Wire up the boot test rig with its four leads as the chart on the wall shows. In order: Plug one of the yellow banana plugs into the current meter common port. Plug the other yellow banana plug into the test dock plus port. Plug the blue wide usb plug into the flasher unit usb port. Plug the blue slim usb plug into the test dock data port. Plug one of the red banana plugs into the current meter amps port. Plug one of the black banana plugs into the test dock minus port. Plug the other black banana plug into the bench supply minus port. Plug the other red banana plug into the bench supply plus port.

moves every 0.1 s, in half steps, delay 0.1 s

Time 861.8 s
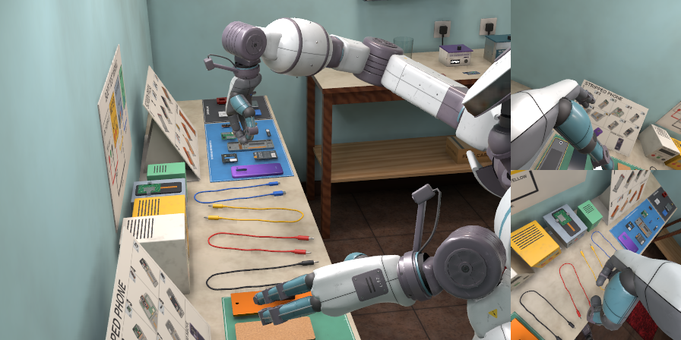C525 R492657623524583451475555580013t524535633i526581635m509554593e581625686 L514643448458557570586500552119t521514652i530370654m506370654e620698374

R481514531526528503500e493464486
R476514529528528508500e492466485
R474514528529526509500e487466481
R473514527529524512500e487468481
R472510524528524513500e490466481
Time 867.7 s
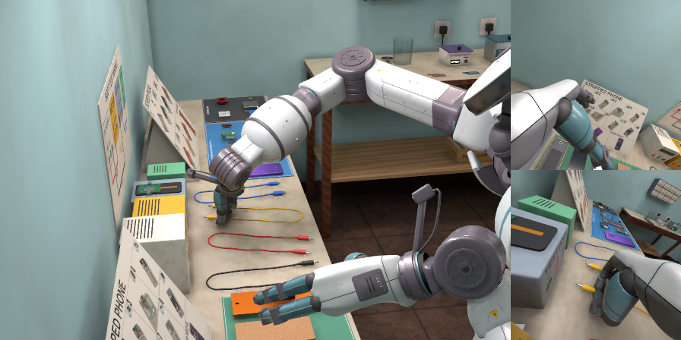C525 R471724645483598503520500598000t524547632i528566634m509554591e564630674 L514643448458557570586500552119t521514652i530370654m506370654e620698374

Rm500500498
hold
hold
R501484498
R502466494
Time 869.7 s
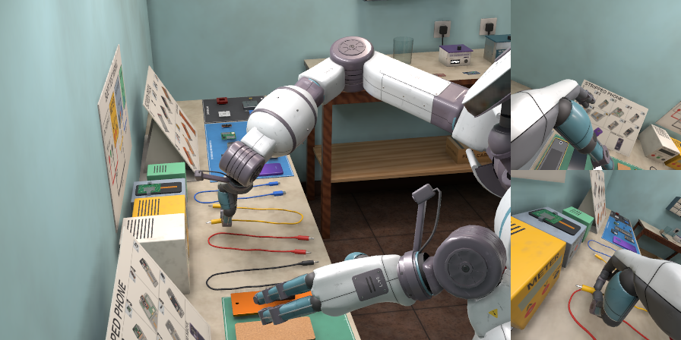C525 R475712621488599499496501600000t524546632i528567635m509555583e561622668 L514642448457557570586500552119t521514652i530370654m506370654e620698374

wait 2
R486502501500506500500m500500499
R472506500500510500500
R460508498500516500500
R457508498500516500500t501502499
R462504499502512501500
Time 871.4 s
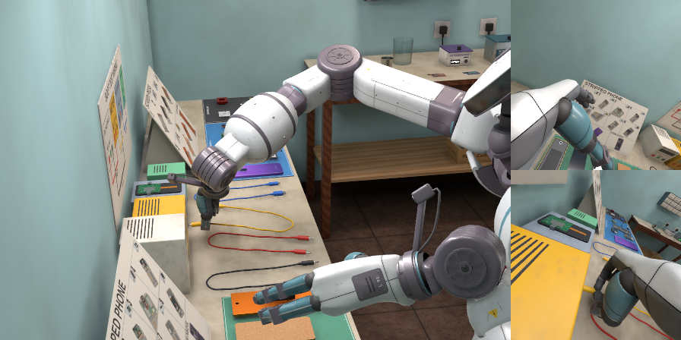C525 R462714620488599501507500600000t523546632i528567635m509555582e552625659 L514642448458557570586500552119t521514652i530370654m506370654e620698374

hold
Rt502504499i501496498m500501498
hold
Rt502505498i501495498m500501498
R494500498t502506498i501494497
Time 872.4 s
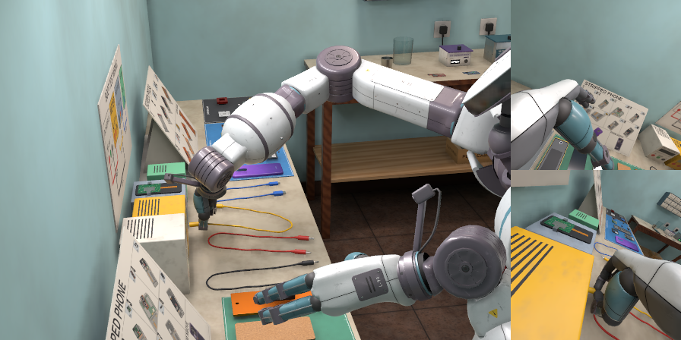C525 R460714620488599501507500600000t522547633i528567636m509556579e551625658 L514642448458557570586500552119t521514652i530370654m506370654e620698374

R484500494
R483500496
R485500496
hold
hold
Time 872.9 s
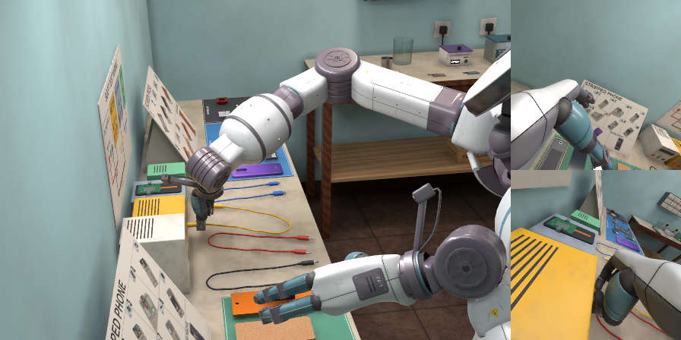C525 R459714620488599501508500600000t521548633i527568636m509556579e550626657 L515642448458557570586500552119t521514652i530370654m506370654e620698374

hold
R495500496
R498500496t504502498i501496497m500499503
R498500496t503496500i500503499m500500507
R498498496t502493501i499507500m500499512
Rt502492501i499508500m500499511
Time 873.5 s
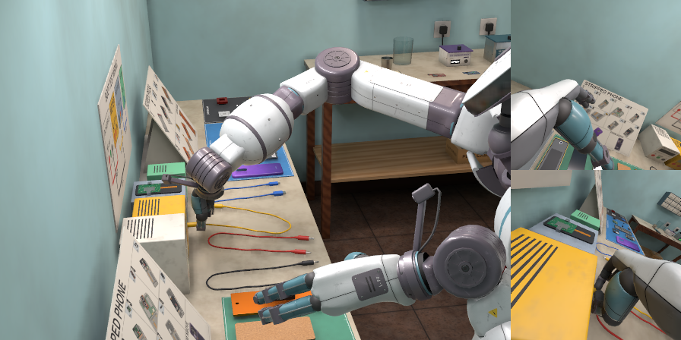C525 R459714620487599501507500600000t522548632i527569635m509555584e550626657 L514642448457557570586500552119t521514652i530370654m506370654e620698374

Rt503492501i499507500m500500507
Rt501497501i500503500
Ri500501500m500500501
Rt499501500i500499500
hold
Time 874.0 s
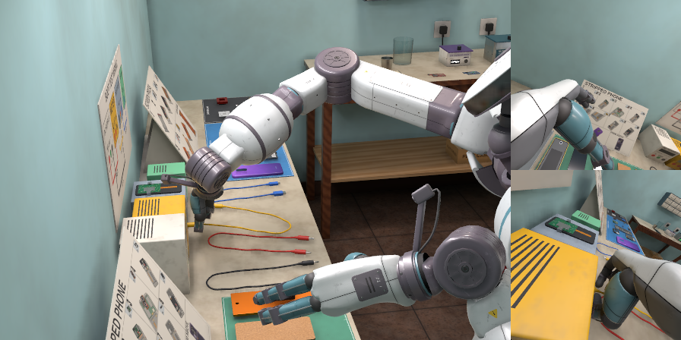C525 R459714619488599501507500600005t525540634i527577635m509554593e550626657 L514642448458557570586500552119t521514652i530370654m506370654e620698374

hold
R510480503t500498500i500502500
R524460512t500495500i499505500e522474521 Le500502500
R539448538499502502500e540466539
R551456564499506502500e554470553
R552474588500508503500i500501500
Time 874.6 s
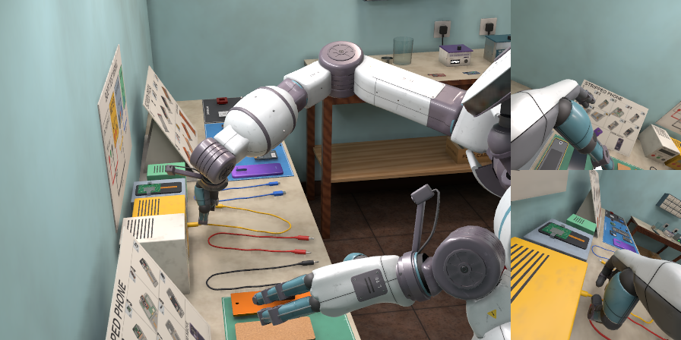C525 R463708622487599501508500600010t524537633i526580635m509554593e554622661 L514643448458557570586500552119t521514652i530370654m506370654e620698374

R547488600502510504500
R545502605502510504500e568508565
R542504606502512504500e566506558
R539510603e563504550
R534516596502506501500
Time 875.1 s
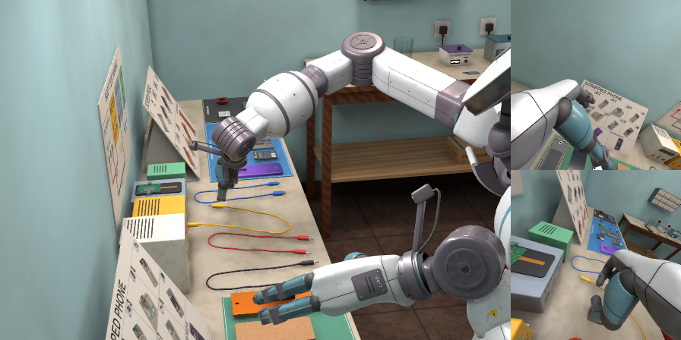C525 R474704647484599502516500599011t524536633i526581635m509554593e571621678 L514642448458557570586500552119t521514652i530370654m506370654e620698374

R522524571502504501500
R505528541
R497524516
R498512506
R499502502
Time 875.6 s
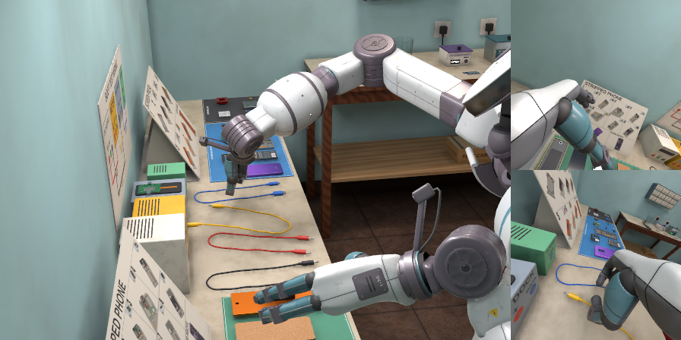C525 R478710662483598503519500598011t524536633i526581635m509554593e579624684 L514642448457557570586500552119t521514652i530370654m506370654e620698374

hold
hold
hold
hold
R490514499500502500500t500504500i500496500
R482528500500504500500t500502499i500498499m500500499
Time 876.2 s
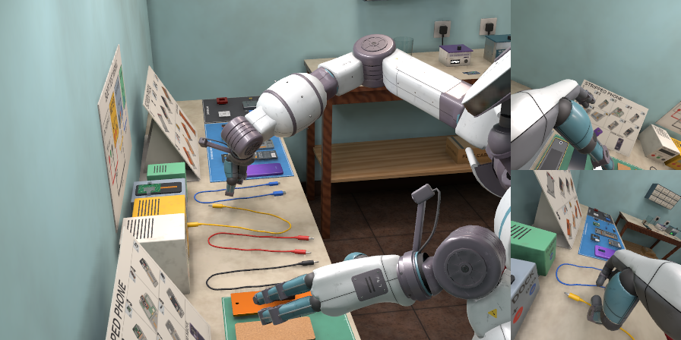C525 R478710662483598504519500598011t524536633i526581635m509554593e579625684 L514643448458557570586500552119t521514652i530370654m506370654e620698374

R474542499498508499500t501504499i501497499m500500497e467514480
R476546501498508499500t500501500i500498500m499500500e467516480
R484546500500506500500t500499500i500499500m500500501e474516484
R494542500t500501499i500497499m500500499
R498530499t500501500i500499500m500500501
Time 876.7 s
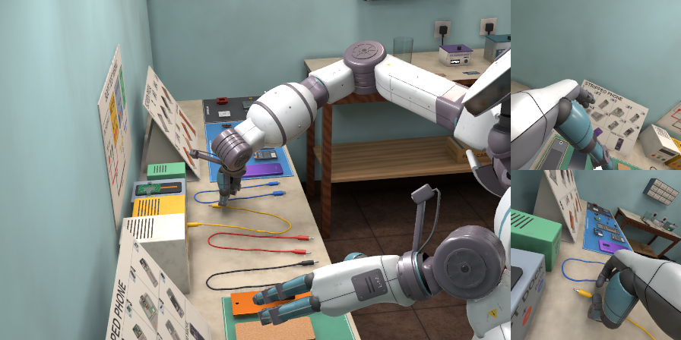C525 R473720662484599504524500597006t524539633i526577635m508554592e573628680 L514643448458557570586500552119t521514652i530370654m506370654e620698374

R500522500t500501500i500499500m500501500
R500512500t500500501i500501501m500500501
Rt500500501
R500502500
hold
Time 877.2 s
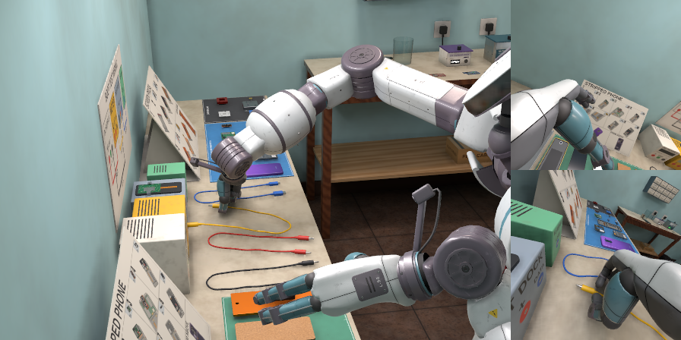C525 R473724662483598504524500597005t524540633i527577635m509554593e572631680 L514642448458557570586500552119t521514652i530370654m506370654e620698374

hold
Rt500503501i500497501
Rt500504501i500496501
Ri500495500
Rt500504500i501495500
Ri501495500
Rt500503500i501495500
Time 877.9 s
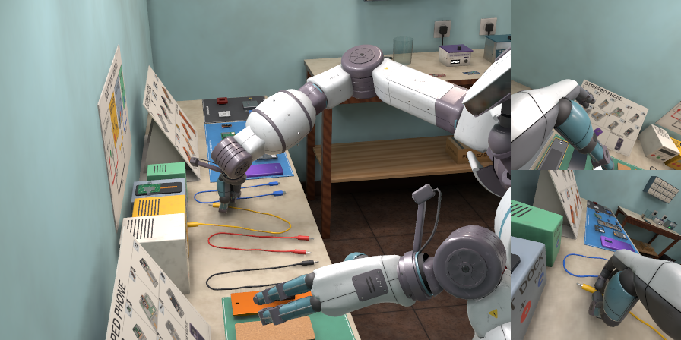C525 R473724662483598504524500597000t524545633i527571636m509554592e571631680 L514642448458557570586500552119t521514652i530370654m506370654e620698374

Rt500503500i500495500
Rt500499500i500499500
Rt501507497i501493496m500500498
Rt500504498i501495497m500500497
Ri500496499
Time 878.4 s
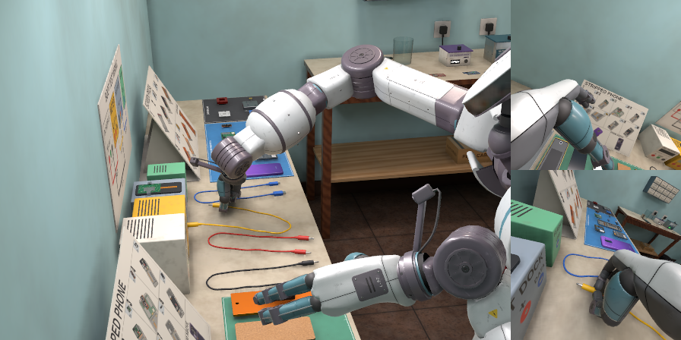C525 R473724662483598504524500597000t524547633i528567635m509554591e572631680 L514642448458557570586500552119t521514652i530370654m506370654e620698374

Rt500503499
hold
hold
R500486500
R503468497i501497498m500500499
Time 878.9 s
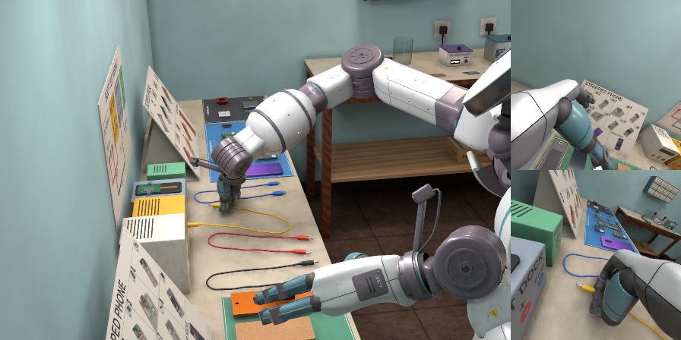C525 R473724662483598504524500597000t524547633i528567636m509554590e571631680 L514642448458557570586500552119t521514652i530370654m506370654e620698374

R505452491498490499500t501504499i501496498e518472507
R507448482498478496500
R511454475498468496500m500500499
R510464469498468496500m500500498
R509472461498472499500m500500497
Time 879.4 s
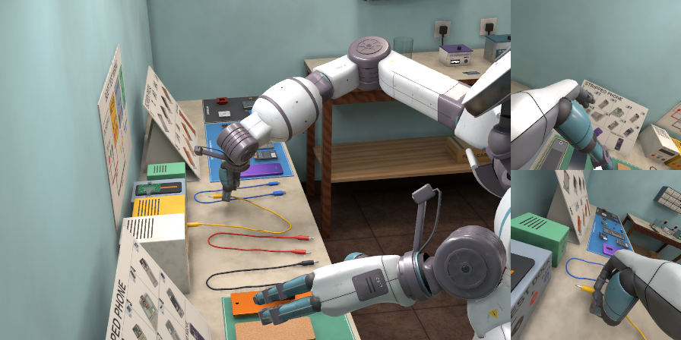C525 R475713658485599501509501600000t524547633i528567636m509554588e576625682 L514642448458557570586500552119t521514652i530370654m506370654e620698374

R503476450498478499500e504480498
R492496460m500500497e485490487
R481510476
R482518493m500501498
R488512498
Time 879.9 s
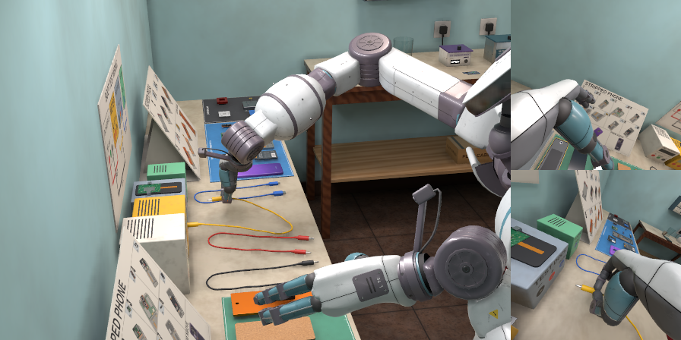C525 R473711649486599498496501600000t524547633i528567636m509554584e576623681 L514643448458557570586500552119t521514652i530370654m506370654e620698374

hold
R500500500m500500499
hold
hold
Rm500500499
hold
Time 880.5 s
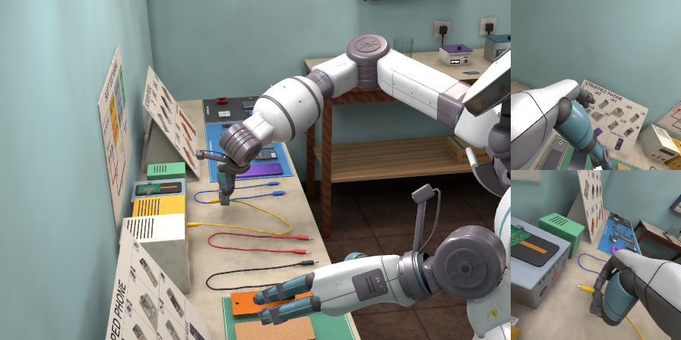C525 R473712650486599498496501600000t524547633i528567636m509555582e574624681 L514643448458557570586500552119t521514652i530370654m506370654e620698374

hold
R486502498501504498500
R470506496500508497500
R457508492500510497500m500500499
R454506495500512497500
R461504496501508498500
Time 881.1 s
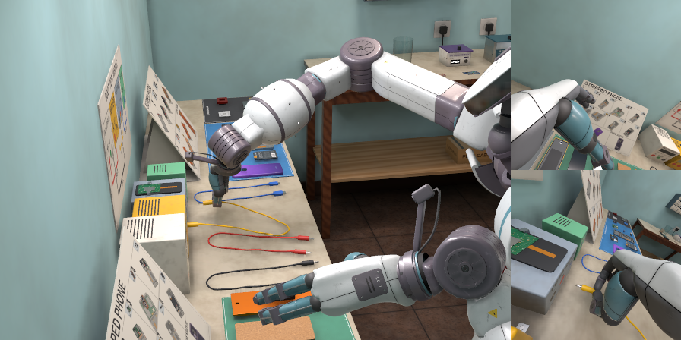C525 R467713649488599499502501600000t524547633i528567636m509555582e569625677 L514643448458557570585500552119t521514652i530370654m506370654e620698374

R470502498e474496475
R480500499e486494486
R487498497m500500501
R490498499
hold
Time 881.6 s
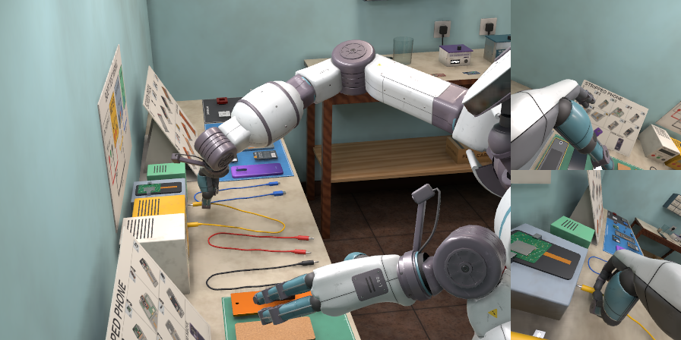C525 R461714648488599500504501600000t524547633i528567636m509555582e563625671 L514642448458557570586500552119t521514652i530370654m506370654e620698374

R494502500
R493500499
R493500499
R493500499
hold
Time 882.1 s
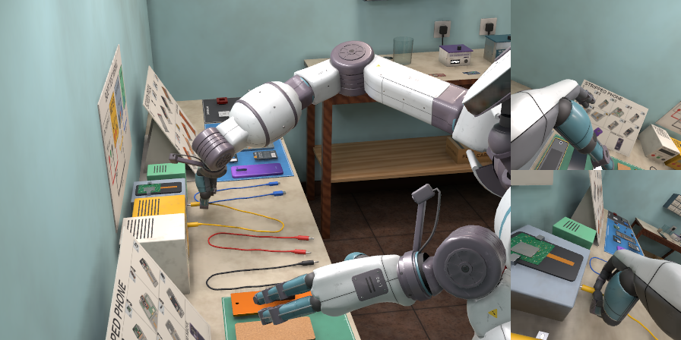C525 R459714648488599500504501600000t524547633i528567636m509555582e562625671 L514642448458557570586500552119t521514652i530370654m506370654e620698374

R496500499t501504498
Rt501505498i501495497m500500499
Rm500500498
Rt502506497i501494496
R494500498i501493496
R491500498t502506497m500501499
R488500495
R488500495
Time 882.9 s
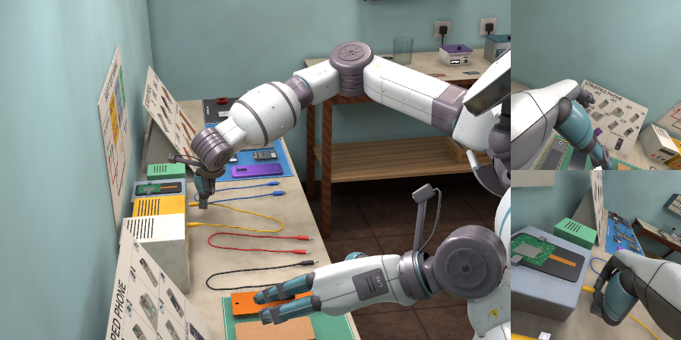C525 R458714648488599500505501600000t523547633i527567636m509556580e562626670 L514642448457557570586500552119t521514652i530370654m506370654e620698374

R487500497
R485500496
R483500496
R481500495
R483498496
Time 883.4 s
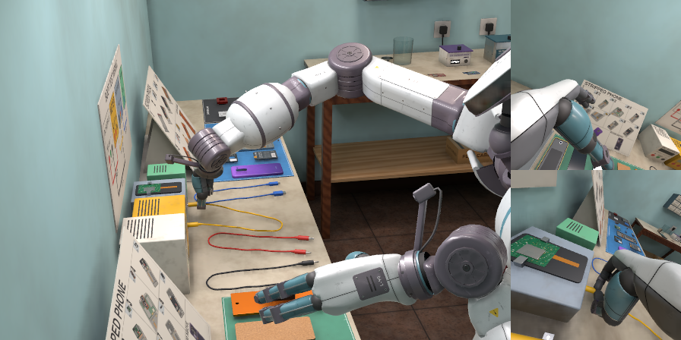C525 R456714648488599500505501600000t522548633i527567636m509556579e560626669 L515642448457557570586500552119t521514652i530370654m506370654e620698374

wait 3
R490498494
Rm500500499
R494498495t503502498i501496497m500499502
R498498496t503497500i500503499m500500507
Rt502493500i499508499m500497511
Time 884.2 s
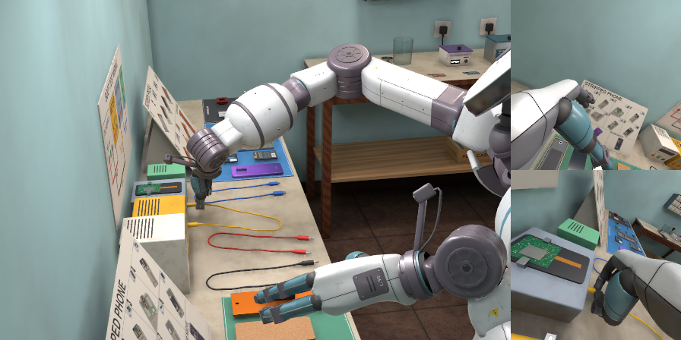C525 R456714648488599500505501600000t522548633i527567636m509556579e560627668 L515642448457557570586500552119t521514652i530370654m506370654e620698374

Rt502492501i499508499m500499510
Rt502492502i499507500m500500507
Rt501497501i500502500m500500503
Rm500500502
Rt500501500
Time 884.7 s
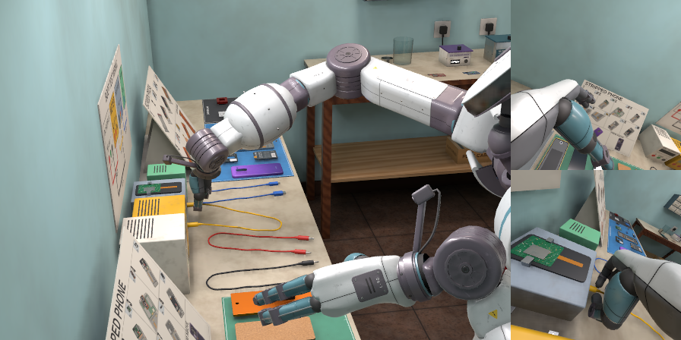C525 R455714647488599500504501600005t524540633i526577635m509554592e560626668 L514643448457557570585500552119t521514652i530370654m506370654e620698374

hold
hold
hold
R513480503t500496500i499504500
R526460506500496500500t500495500i499505500e526474519
R534454510500478500500e547470537
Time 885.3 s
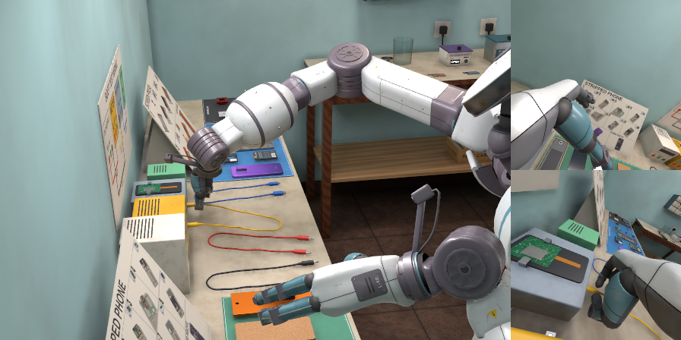C525 R457712648488599500504501600006t524539633i526578635m509554593e560626669 L514643448458557570586500552119t521514652i530370654m506370654e620698374

R535468514500456500500e569480555
R531482519500442500500e582488564
R529488522499440502500e584498562
R526492519499440502500e586502559
R524492518499440502500e584508555
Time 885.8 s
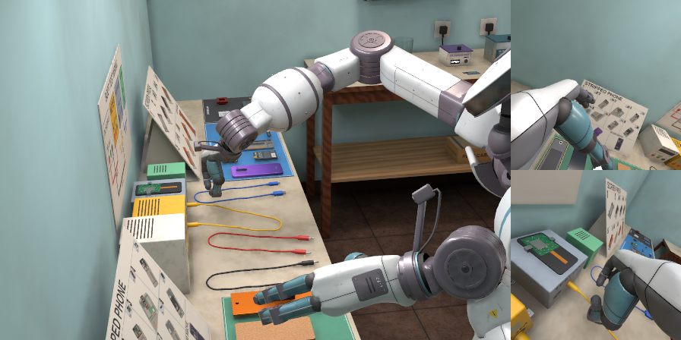C525 R465705651489599495465500594011t524536633i526581635m509554593e576621681 L514642448458557570586500552119t521514652i530370654m506370654e620698374

R523496516499440502500e580524551
R520496517499440502500e584538552
R520500517499438502500e579540546
R519498518499438502500
R519500518497440503500
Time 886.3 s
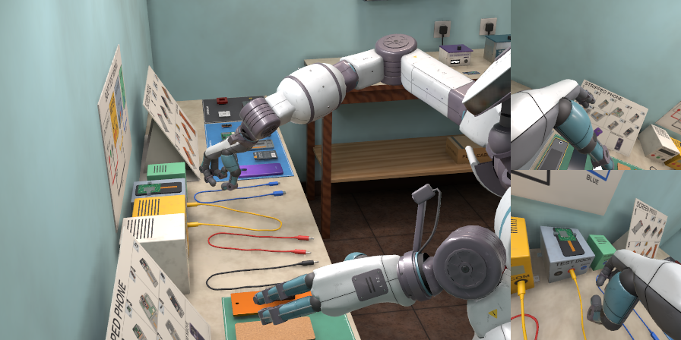C525 R470704655493599490422500563011t524536633i526581635m509554593e596627694 L514642448458557570586500552119t521514652i530370654m506370654e620698374

R517500517496440502500
R517502517497440500500
R516500516497440500500e537510512
R516502516497440500500e526508509
R516500516497440500500
